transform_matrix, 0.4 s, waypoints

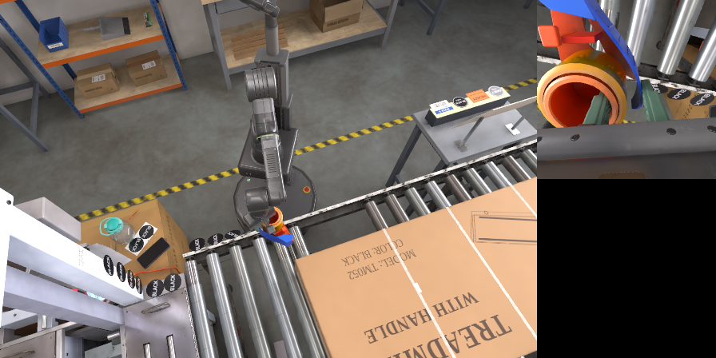R 509 91 989, 0 0 -100, 74 -67 0, 34. Base. Camera 961 293 2158, -49 -16 -86, -22 97 -6
matrix: 0.670 0.742 0.000 0.509 0.742 -0.670 0.002 0.091 0.002 -0.001 -1.000 0.989; gripper: 0.034
base: 0.000 0.000 0.000

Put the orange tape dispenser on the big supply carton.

matrix: 0.670 0.742 0.000 0.508 0.742 -0.670 0.003 0.091 0.002 -0.002 -1.000 0.990; gripper: 0.000
base: -0.024 -0.084 -0.148
